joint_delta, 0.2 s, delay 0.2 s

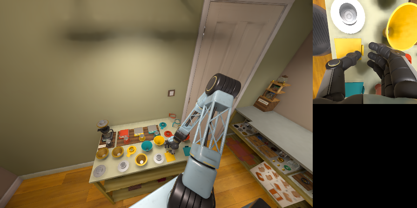R joints 59 49 24 134 17 -5 -47, 473 -215 65, 24 15 -96, 94 -26 20, 18, tips 0 -23 175, 30 19 177, 0 19 177, -30 19 178. Torso joints 632. Base. Camera 18 162 1000, 73 -38 -58, -46 -89 0

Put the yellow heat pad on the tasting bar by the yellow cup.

R499524499495496480501501t500501500i500501501m500501501r500501500 B500500500
